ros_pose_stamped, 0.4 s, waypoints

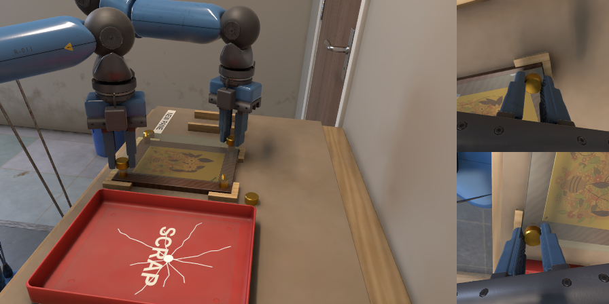R 381 -69 64, 0 0 -100, 95 33 0, 24. L 570 68 65, 0 0 -100, 92 -40 0, 24. Base. Camera 622 -622 401, -8 88 -47, 99 11 5
right_pose: {position: {x: 0.3813, y: -0.0689, z: 0.0642}, orientation: {x: 0.580, y: 0.814, z: 0.000, w: 0.001}}
right_gripper: {position: 0.0238}
left_pose: {position: {x: 0.5695, y: 0.0680, z: 0.0646}, orientation: {x: 0.836, y: 0.549, z: -0.001, w: 0.000}}
left_gripper: {position: 0.0235}
base: {forward: 0.0000, left: 0.0000, turn_left: 0.000}

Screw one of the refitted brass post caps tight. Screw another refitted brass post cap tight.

right_pose: {position: {x: 0.3813, y: -0.0690, z: 0.0640}, orientation: {x: 0.867, y: 0.498, z: 0.000, w: 0.001}}
right_gripper: {position: 0.0338}
left_pose: {position: {x: 0.5698, y: 0.0680, z: 0.0643}, orientation: {x: 0.989, y: 0.150, z: -0.001, w: 0.000}}
left_gripper: {position: 0.0385}
base: {forward: -0.0001, left: 0.0001, turn_left: 0.000}
